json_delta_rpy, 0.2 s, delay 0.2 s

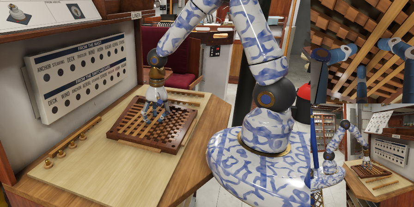R 459 -41 45, 4 0 -100, 100 2 4, 46, tips 0 -18 146, 31 19 145, -33 18 146. Base. Camera 142 677 487, 37 -83 -43, -92 -39 -2

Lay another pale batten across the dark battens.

{"arm": {"grip": 0.29, "index": {"index_x": -4.2, "index_y": -2.5, "index_z": 1.2}}}
